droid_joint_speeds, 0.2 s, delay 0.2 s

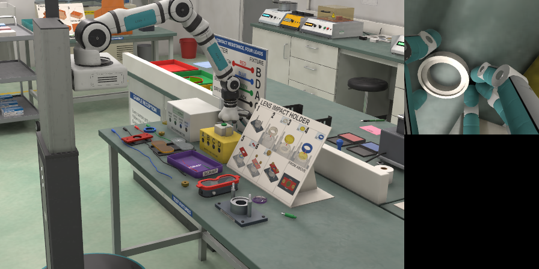R joints -3 69 79 0 29 -154, 661 37 16, 4 0 -100, -92 38 -4, 43, tips 0 -63 147, 12 -4 147, 8 11 147, -8 10 147, -64 -21 147. Torso joints 855. Base. Camera -362 -2194 861, 35 88 -32, 93 -36 2

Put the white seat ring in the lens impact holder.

[0.00, 0.00, 0.00, 0.00, 0.00, 0.00, 0.81, 0.000, 0.064, -0.001, -0.016, 0.002, 0.002, -0.009, -0.015, 0.001, 0.008, -0.016, -0.001, 0.039, 0.016, 0.005, 0.000, 0.000, 0.000, 0.00]
